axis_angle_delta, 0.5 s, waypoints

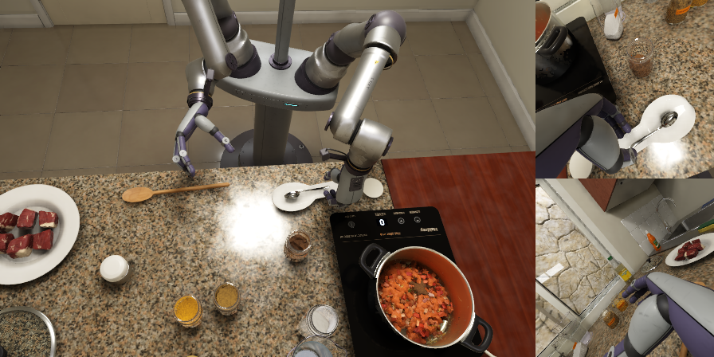R 605 -72 178, 64 73 -24, 76 -66 0, 95, tips 16 -4 137, 28 107 138, 5 107 138, -17 108 134. L 548 238 72, -46 -31 -83, -75 -35 55, 26, tips 16 -30 137, 24 -73 137, 5 -73 138, -11 -30 88. Camera 1029 119 945, -47 -5 -88, -21 98 6

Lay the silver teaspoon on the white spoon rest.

right position: 0.0 0.0 0.0; index: 0.0 0.0 0.0; middle: 0.0 0.0 0.0; ring: 0.0 0.0 0.0
left position: -2.7 2.8 9.0; rotation: -0.21 0.69 -0.69 0.1; gripper: 4.5; thumb: 0.0 1.2 0.0; index: 0.1 -1.1 0.0; middle: 0.0 -1.1 0.0; ring: 0.0 0.0 0.0
